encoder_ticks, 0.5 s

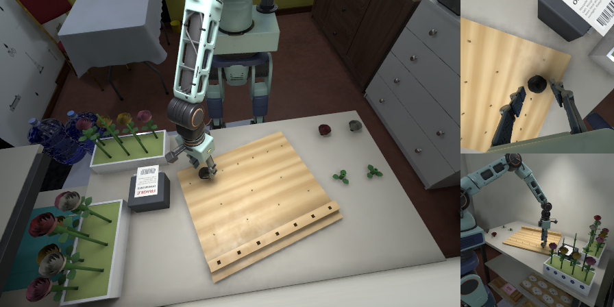R joints 3 54 -16 92 21 37 5, 547 -134 867, 0 0 -100, -57 -82 0, 62. Torso joints 450. Base. Camera 904 -18 1524, -53 -3 -85, 2 100 -5
2086,2664,1871,3099,2290,2465,2099,62,450,0,0,2048

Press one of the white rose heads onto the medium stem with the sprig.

2096,2705,1885,3087,2298,2432,2093,62,450,0,0,2048
